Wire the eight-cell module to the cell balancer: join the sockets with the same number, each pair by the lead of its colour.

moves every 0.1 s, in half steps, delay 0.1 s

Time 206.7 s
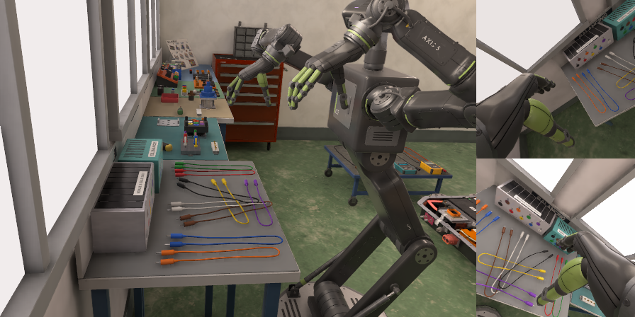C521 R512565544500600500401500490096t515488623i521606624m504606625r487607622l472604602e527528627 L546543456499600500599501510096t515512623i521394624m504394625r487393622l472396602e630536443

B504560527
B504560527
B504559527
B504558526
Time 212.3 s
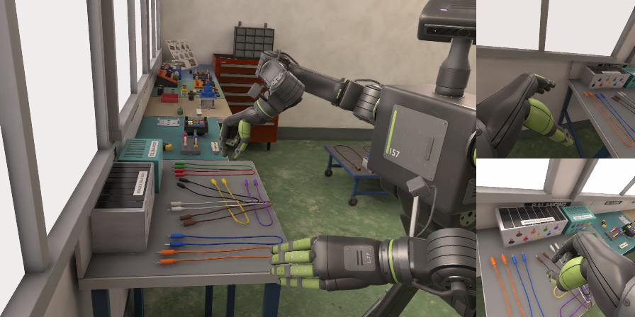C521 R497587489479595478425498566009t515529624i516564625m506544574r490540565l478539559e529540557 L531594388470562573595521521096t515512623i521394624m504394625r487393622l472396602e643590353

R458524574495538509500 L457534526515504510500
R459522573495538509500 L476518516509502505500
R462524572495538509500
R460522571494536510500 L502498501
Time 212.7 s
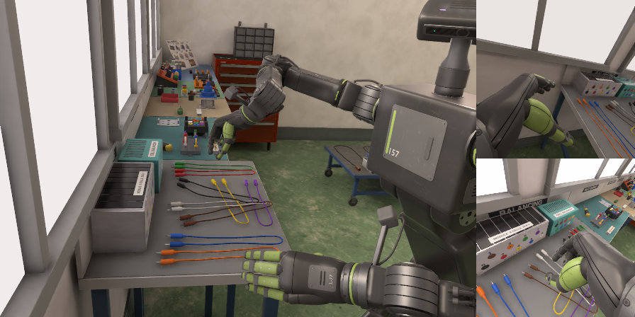C521 R487592505467593482447498585013t515527624i515567625m506544574r490540566l478539560e532544565 L522600393469553579595524521096t515512623i521394624m504394625r487393622l472396602e634601360

R459522573492536509500
R464520561493532508500
R474516546496524505500
R485508527499514504500
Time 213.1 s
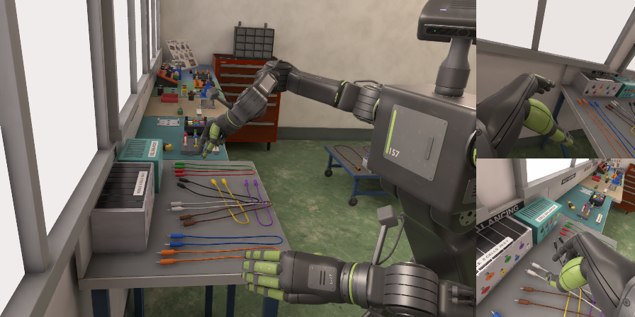C521 R478597519458590486469500595013t515527624i515567625m506544574r490540566l478539560e534548571 L522600393469553579595524521096t515512623i521394624m504394625r487393622l472396602e634601360

R495500512
hold
R503496500500500500500
hold
R503498500
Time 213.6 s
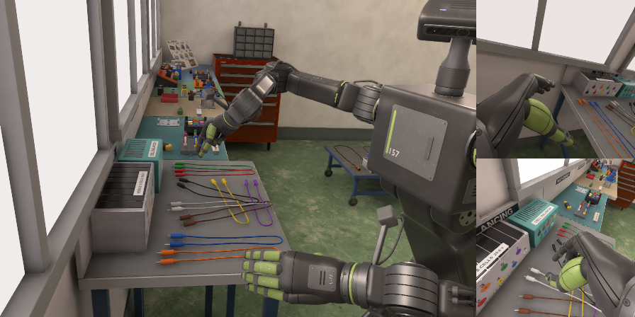C521 R477598522456589488473500596013t515527624i515567625m506544574r490540566l478539560e535549572 L522600393469553579595524521096t515512623i521394624m504394625r487393622l472396602e634601359

hold
R506496500 L504496501
hold
hold
hold
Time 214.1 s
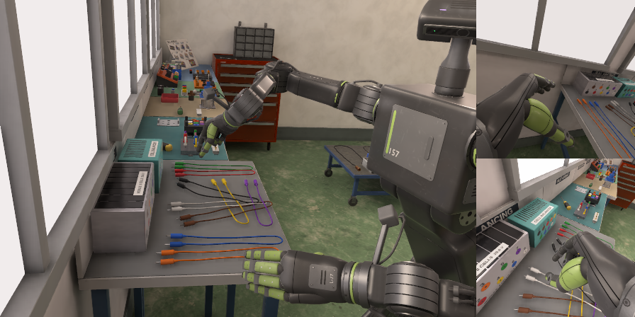C521 R477597522456589488473500596013t515527624i515567625m506544574r490540566l478539560e535549572 L523600393469553579595524521096t515512623i521394624m504394625r487393622l472396602e634601359

R497510500t500505500i500497500
R493526499
R487554500i500496500
R482580500t500504499i500496499
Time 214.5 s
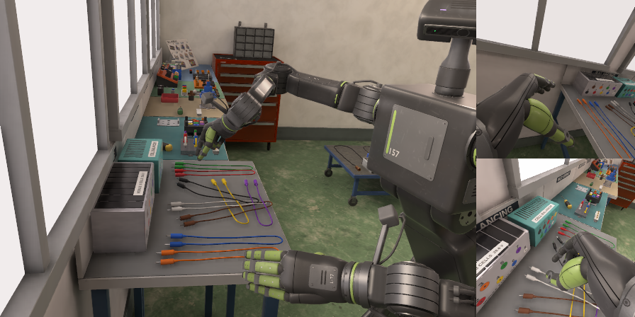C521 R476602521456589488473500596008t516531624i516564625m506544574r490540566l478539560e534550571 L523600393469553579595524521096t515512623i521394624m504394625r487393622l472396602e634601359

R480594502t501517494i502483494m500500497r500500498l501500498e486526480
R479594503t500505499i500495499m500500499r500500499l501500500e484528476
R480592502t501513496i502488496m500500498r500501498l500501498
R482590500t499490503i498510503m500500502r500500501l500500501
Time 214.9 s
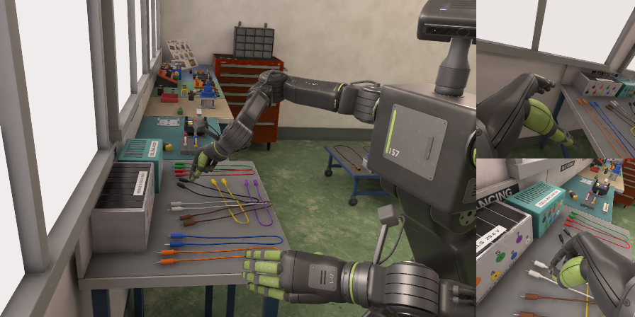C521 R471622522456589488473500596000t516540622i517554623m506544573r490540565l479539559e531556567 L522600393469553579595524521096t515512623i521394624m504394625r487393622l472396602e634601359

R484568500t499491503i498508503
R487542500
R493518499i500503501
hold
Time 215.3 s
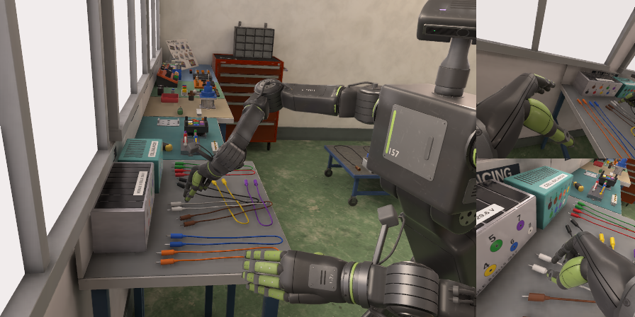C521 R467635521456589488473500596005t515532624i515562626m506544574r490540566l479539559e529563563 L522600393469553579595524521096t515512623i521394624m504394625r487393622l472396602e634601359

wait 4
R502496501
R500496503
hold
hold
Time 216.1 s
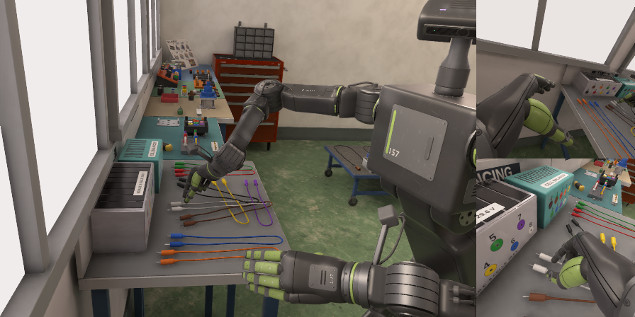C521 R467635521456589488473500596006t515532625i516562626m506544574r490540566l479539559e529563562 L523600393469553579595524521096t515512623i521394624m504394625r487393622l472396602e634601359

hold
R516510506500502500500
R528524508
R522538505
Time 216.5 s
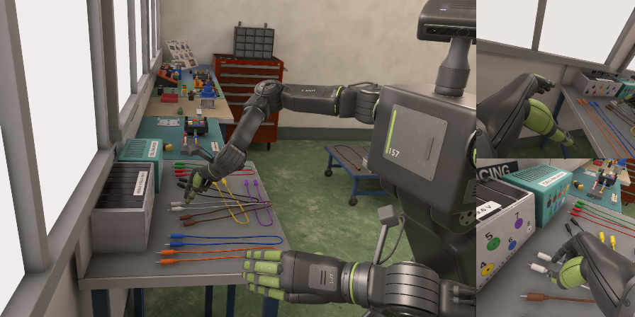C521 R469637522456589488474500597006t515532625i516562626m506544574r490540566l479539559e529563563 L523600393469553579595524521096t515512623i521394624m504394625r487393622l472396602e634601359

R504540501
R484526494
R470510492
R465500491
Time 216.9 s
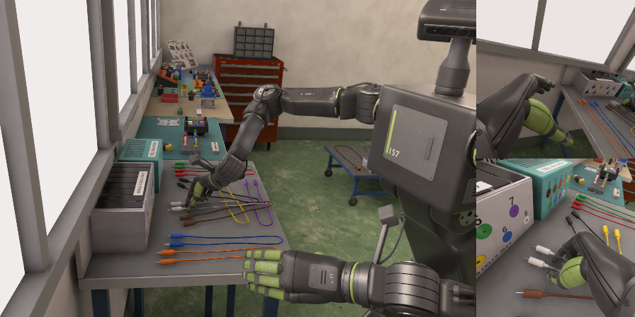C521 R468644522456589488474500597006t515532624i516562626m506544574r490540566l479539560e529567561 L523600393469553579595524521096t515512623i521394624m504394625r487393622l472396602e634601359

R470500492
R481500494t501499500
hold
hold
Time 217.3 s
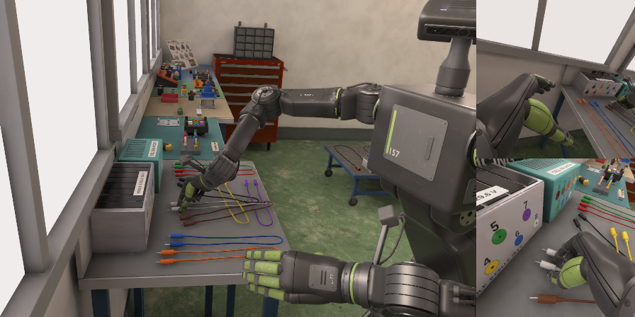C521 R463644520456589488474500597005t514532624i516562626m506544574r490540566l479539560e527567557 L523600393469553579595524521096t515512623i521394624m504394625r487393622l472396602e634601359

Rt501498500
R502500501
R502504501
R502506501
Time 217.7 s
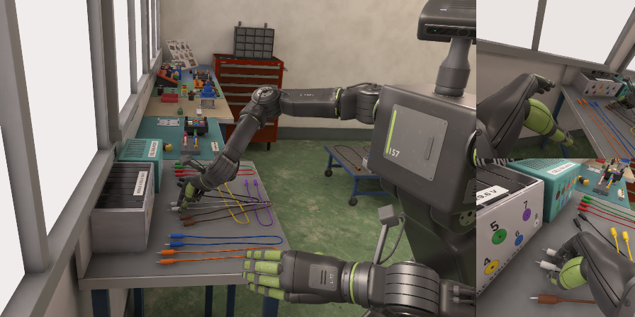C521 R463644520456589488474500597006t515532624i516562626m506544574r490540566l479539560e527567557 L523600393469553579595524521096t515512623i521394624m504394625r487393622l472396602e634601359

R500510503
R499512502499498502500i499500500
hold
Rt501498501
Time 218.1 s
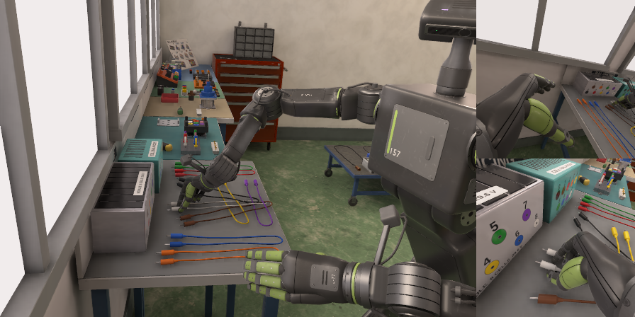C521 R463644520455588487474500596006t515532624i516562625m506544574r490540566l479539560e527568557 L523600393469553579595524521096t515512623i521394624m504394625r487393622l472396602e634601359

R502512501501500498500
hold
Rt501498502
R500512503t500502501i500495500
R499510502t500503501
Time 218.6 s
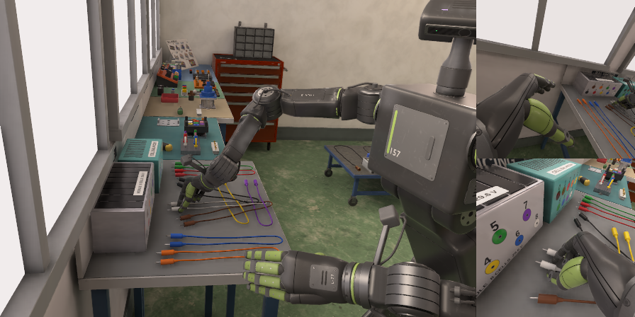C521 R463644520455589488473500596006t515532624i515562626m506544574r490540566l479539560e527568557 L523600393469553579595524521096t515512623i521394624m504394625r487393622l472396602e634601359

R499508502t500505500i501494500
Rt500502499i500497499
Rt501507498i502491497m500500499r500500499l500500499
Rt502514495i503484494m500500497r500500497l500500497
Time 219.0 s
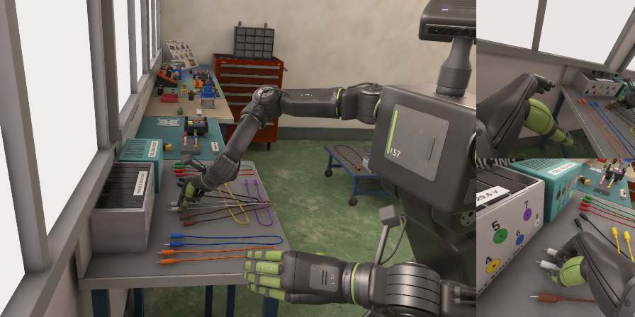C521 R463644520456589487473501596002t515535625i515560626m506544574r490540566l479539560e527568557 L523600393469553579595524521096t515512623i521394624m504394625r487393622l472396602e634601359

Rt503519493i504480492l501500497
R499506504m500500497r500500497
Ri502482493m500500497r500500497l501501497
Rm500500497
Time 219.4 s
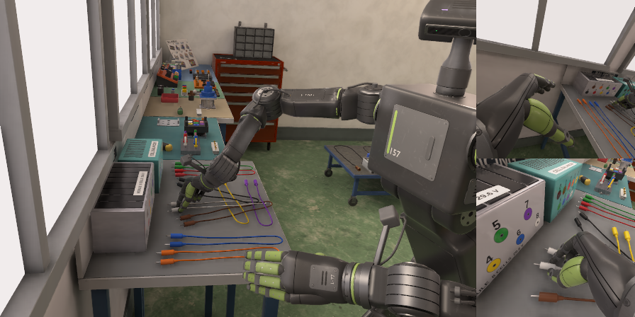C521 R463644519456589487473501596000t515536624i519557626m506544571r490540563l479539557e527568557 L523600392469553579595524521096t515512623i521394624m504394625r487393622l472396602e634601359

R500502506m500500497r500500497
R503486505502504501500t504518494m500500497r500500497l500500498
R504466511500506500500
R492444530500510500500t504515495i501485494m500500497r500501498l500500498
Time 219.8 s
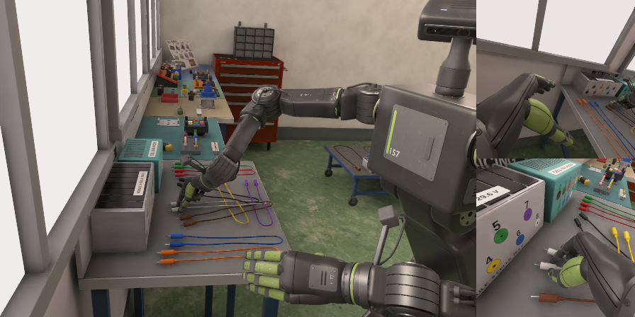C521 R463643520456589488474500597000t514536624i518557626m506544568r490540560l479540554e527567557 L522600393469553579595524521096t515512623i521394624m504394625r487393622l472396602e634601359

R479438556500516500500t504509497i500490496m500500497r500501498l500501498
R462456572500520500500t504508498i500492497
R453486576500518500500t502508498m500501498r499501499l500501499
R460512550502512501500l500501500
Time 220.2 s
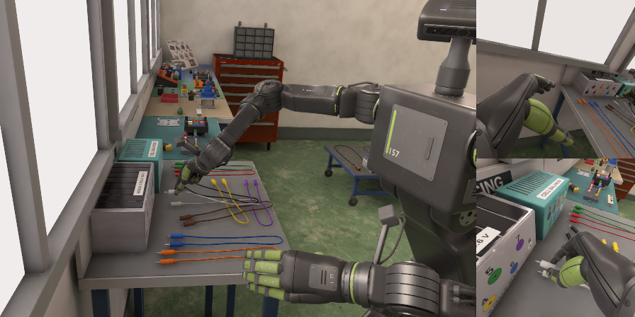C521 R458633530455589493485500599001t517535624i516558626m506544564r490541557l479541551e529563562 L523600393469553579595524521096t515512623i521394624m504394625r487393622l472396602e634601359

R477526517r500502499
R492518501t500510497i501491497
Rt500509497i501492497r500502499
hold
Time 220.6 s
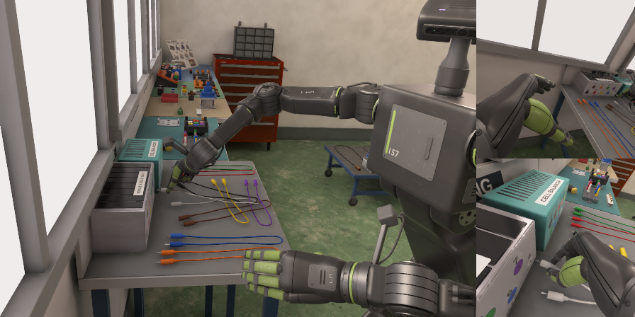C521 R452637537454589495490500599001t517535624i516558626m506545563r490542556l478542551e528565560 L522600393469553579595524521096t515512623i521394624m504394625r487393622l472396602e634601359

hold
hold
hold
hold
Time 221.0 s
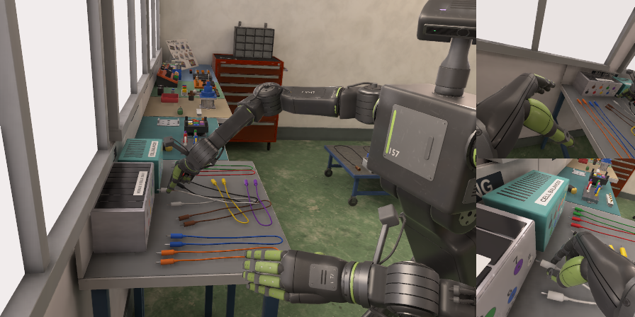C521 R452637537454589496490500599001t516535624i516558625m506545563r490543556l478542551e528565560 L523600393469553579595524521096t515512623i521394624m504394625r487393622l472396602e634601359

R495500496500494500500
R490502494500488500500
R487500497500490500500
R489498498
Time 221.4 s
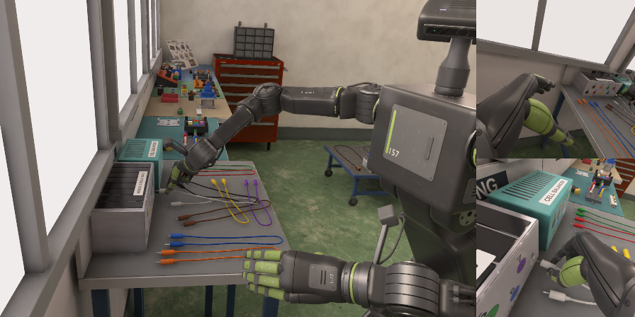C521 R450637536455589494486500599001t516535624i516558625m506545563r490543556l478542551e528565560 L523600393469553579595524521096t515512623i521394624m504394625r487393622l472396602e634601359

hold
hold
Ri502490497
Rt501508498i502491498
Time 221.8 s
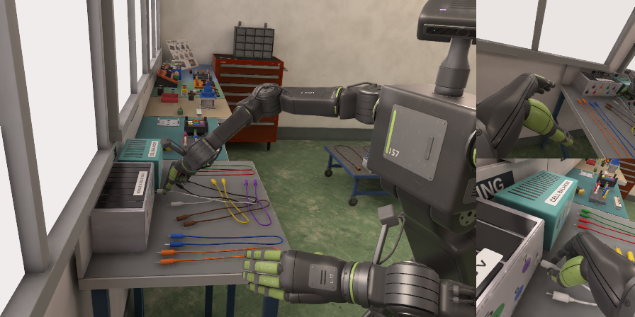C521 R449637536455589493484500599001t516536624i516558625m506545563r490543556l478542551e528565559 L523600393469553579595524521096t515512623i521394624m504394625r487393622l472396602e634601359

hold
Ri501490497
R500498500t501511497i501488496
Rt501516494i502483493
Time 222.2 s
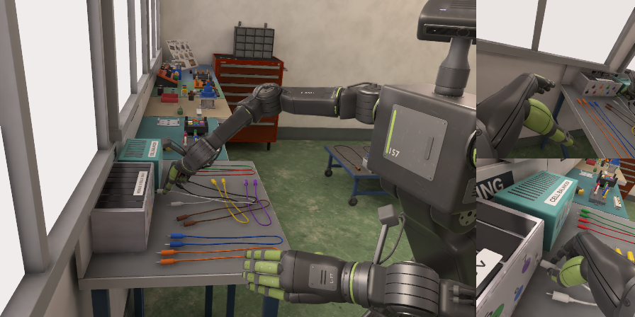C521 R449637536455589493484500599001t516535624i516558626m506545563r490543556l478542551e528565559 L523600393469553579595524521096t515512623i521394624m504394625r487393622l472396602e634601359

R497496500t502514495i503485494
R496496499t502516494i503483493
R494496498t502519493i503481492
R494498498t503521492i504479491e497496492
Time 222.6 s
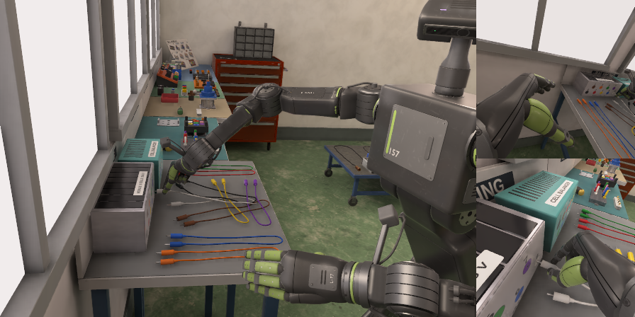C521 R448637536455589493484500599000t515536624i516557626m506545563r490543556l478542551e528565559 L523600393469553579595524521096t515512623i521394624m504394625r487393622l472396602e634601359

R493498496t503522491i504478490e495494490 Le500496497
R490496497
R490496497
R494500495
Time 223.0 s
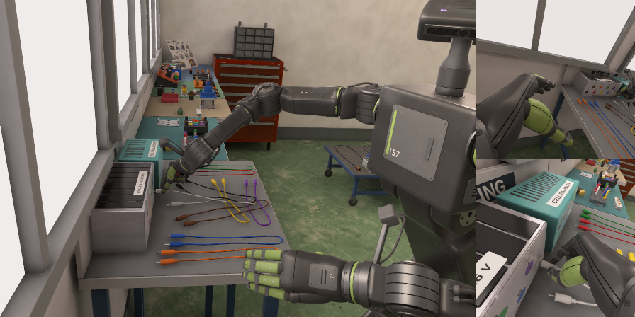C521 R447637536455589493484500599000t515537624i518557626m506545563r490543556l478542551e527565558 L523600393469553579595524521096t515512623i521394624m504394625r487393622l472396602e634600359

hold
Rt505520492
hold
hold
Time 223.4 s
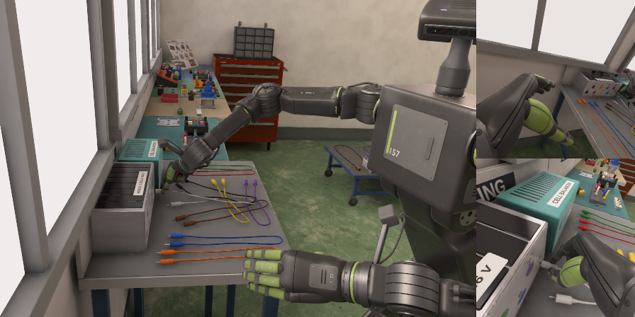C521 R447637536455589494485499599000t514537624i518557626m506545563r490543556l478542551e527565557 L523600393469553579595524521096t515512623i521394624m504394625r487393622l472396602e634600359

R494496492
R491496492
hold
Rt506521492
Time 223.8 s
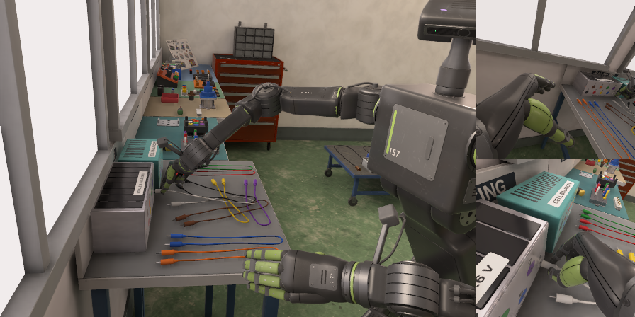C521 R447637536455589494485499599000t514537624i518557626m506545563r490543556l478542551e527565557 L523600393469553579595524521096t515512623i521394624m504394625r487393622l472396602e634600359

R494498492
hold
Rt506516494i501483493
R500498494t502505498i500494498
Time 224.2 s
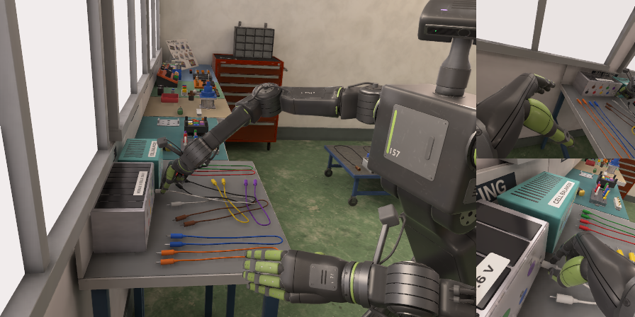C521 R447637536455589494485499599000t514537624i518557626m506545563r490543556l478542551e526565556 L523600393469553579595524521096t515512623i521394624m504394625r487393622l472396602e634600359

R505498494t500499500i500501500
R510500498497500500500t499497500i500503500
R515504505499504502500t499495500i500504500
R518506507500506500500
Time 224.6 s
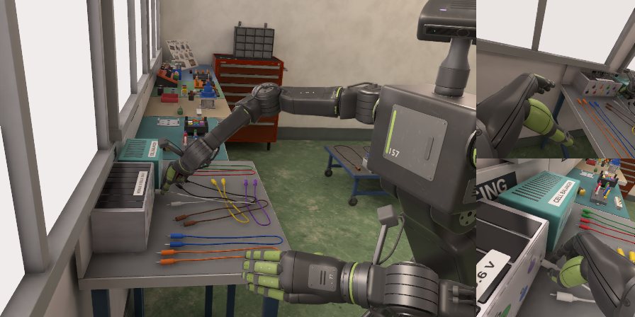C521 R447637535455589493485500599002t515535624i518560626m506545563r490543556l478542551e527565557 L522600393469553579595524521096t515512623i521394624m504394625r487393622l472396602e634600359

R518506507500504500500
R512500505m500499502r500499502l500499501
Rt501499500i499501499m500499506r500498504l501498503
Ri498501500m500498507r500497505l501497504
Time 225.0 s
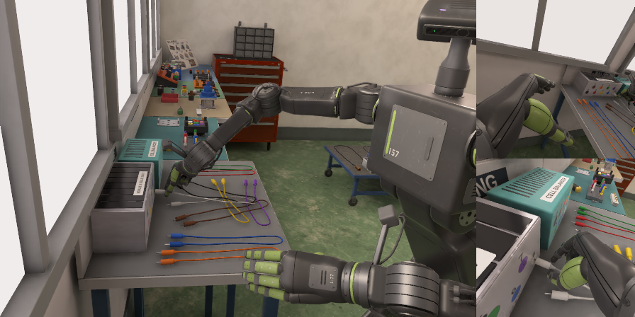C521 R450639536454589494487500599008t514531624i518563626m506545563r490543556l478542551e527565559 L523600393469553579595524521096t515512623i521394624m504394625r487393622l472396602e634600359

Ri498501500m500499507r500499506l501499505
R501498498t500504501i499496500m500500506r500499507l500500506
R503498497500502500500t500503501i500494500r500500505l500500504
Rt500504500i500494500
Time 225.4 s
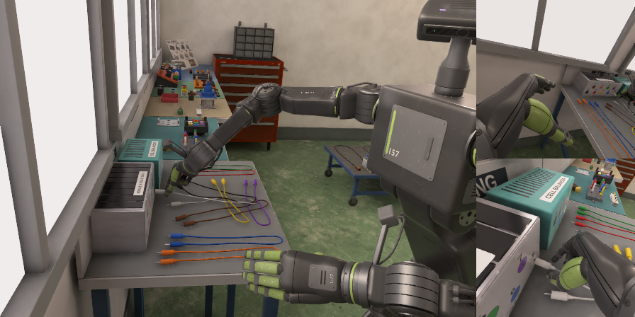C521 R450639536454589494487500599007t515531624i516563626m506543572r490540563l479539557e528565559 L523600393469553579595524521096t515512623i521394624m504394625r487393622l472396602e634600359

Rt500505500i500494500
Rt500505500i500494500
Rt500505500i501494500
Rt501505498i501494498
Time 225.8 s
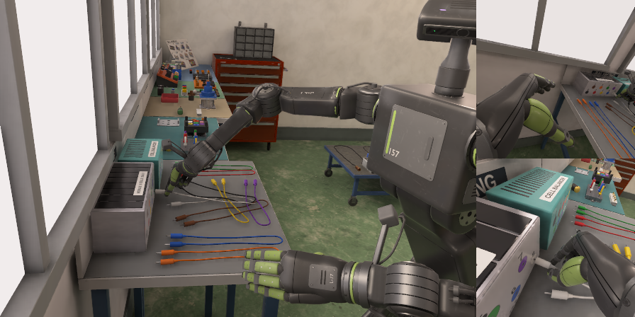C521 R450639536454589494488500599000t515536625i516556626m506543574r490540566l479539559e527565559 L523600393469553579595524521096t515512623i521394624m504394625r487393622l472396602e634600359

Rt501512495i502487494m500500498r500500498l500500498
Rt502519492i504480491m500500497r500500497l501500497
R500496500t502523491i504477490m500500497
R499494502m500500497r500500497l501501497
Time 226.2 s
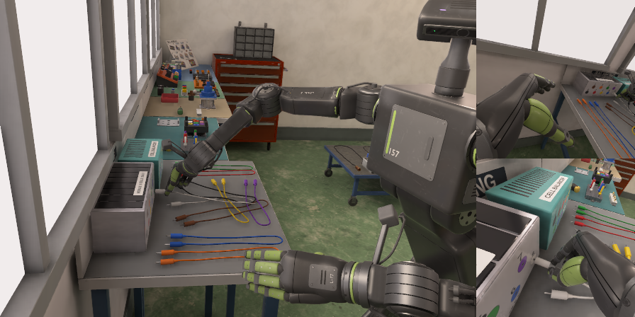C521 R450639536454589494488500599000t515538624i516554625m506543572r490540564l479539558e527565559 L523600393469553579595524521096t515512623i521394624m504394625r487393622l472396602e634600359

R496494499t503523491i505476489m500500497r500500497
R493494496t503525489i505473486m500500497l500500498
R490494494t504527488i506471485m500500497r500500497l500500498
R487494491i506471485m500500497l500500498
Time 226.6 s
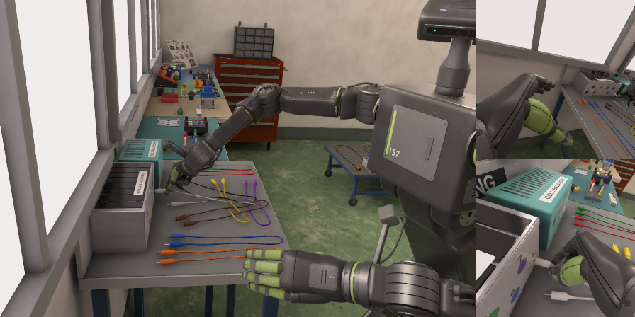C521 R450638536455589495489500599000t514539624i516554626m506543569r490540561l479540555e527565558 L523600393469553579595524521096t515512623i521394624m504394625r487393622l472396602e634600359

R484494489m500500497r500501497l500501498
R482494487
R482494490m500501497l500501498
R484494491r499501498
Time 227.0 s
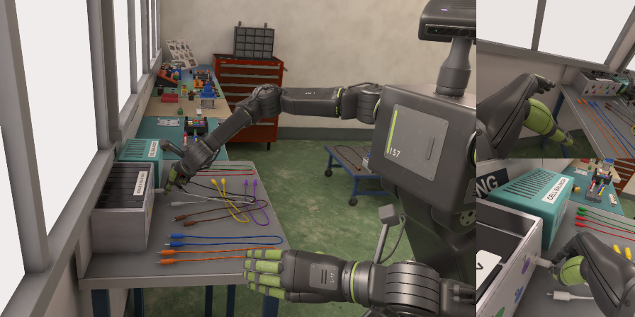C521 R449638536455589495489500599000t514540624i516554626m506544565r490541558l479540552e526566556 L523600393469553579595524521096t515512623i521394624m504394625r487393622l472396602e634600359

R484492491
hold
Rr500502499l500501500
hold
R487492491t505525488r500501500
R495496496t504517493i504480491m500500502r500499502l500499501
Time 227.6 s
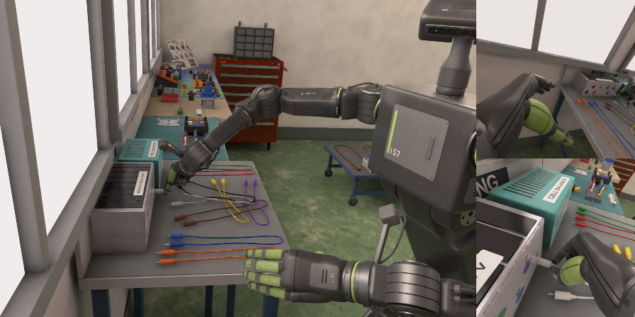C521 R449639536456590496490500599000t514540623i516555626m506545563r490543556l478542551e526566555 L523600393469553579595524521096t515512623i521394624m504394625r487393622l472396602e634600359

R504496501t502500498i501497497m500500504r500498506l501499503
R510480501t501488501i499510499m500499509r500497507l501497506
R515464495t500486501i499512499r500498507l501498507
R529454469t500487501i499512500
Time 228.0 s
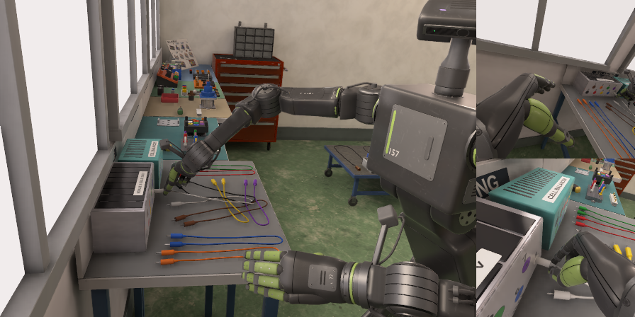C521 R449638535455589495488500599000t515537623i516558625m507544568r490541561l479540554e527565558 L522600393469553579595524521096t515512623i521394624m504394625r487393622l472396602e634600359

R544462440t500495500i499506500m500500502
R545476417501498498500t500499500i500501500m500500502r500500502l500500501
R542492405
R540500400
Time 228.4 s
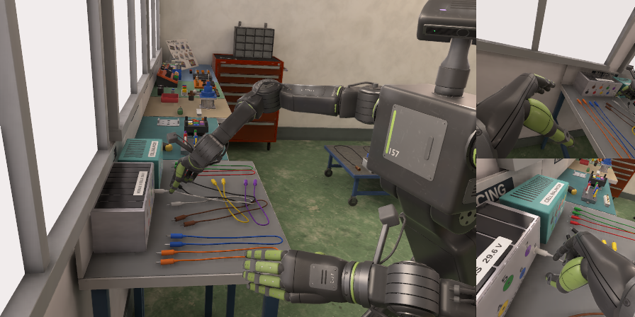C521 R457630524455589494488500599015t515526624i515568625m507544573r490540565l479539559e526562556 L523600393469553579595524521096t515512623i521394624m504394625r487393622l472396602e634600359

R541500403
R542498405
R544498403
R542498402
